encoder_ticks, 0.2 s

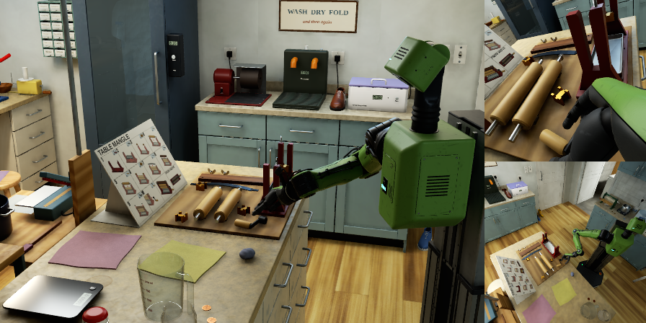R joints -23 59 135 -94 161, 396 -432 92, 76 -10 -64, -27 -95 -17, 26, tips 14 18 124, 15 75 126, 7 44 74, -10 40 66. Torso joints 718. Base. Camera 653 1304 889, -11 -93 -34, -99 12 -1
1783,2718,3580,977,3878,26,14,18,124,15,75,126,7,44,74,-10,40,66,718,0,0,2048

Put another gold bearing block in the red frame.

1798,2711,3560,957,3867,26,15,18,124,15,75,126,7,44,74,-10,40,66,718,0,0,2048
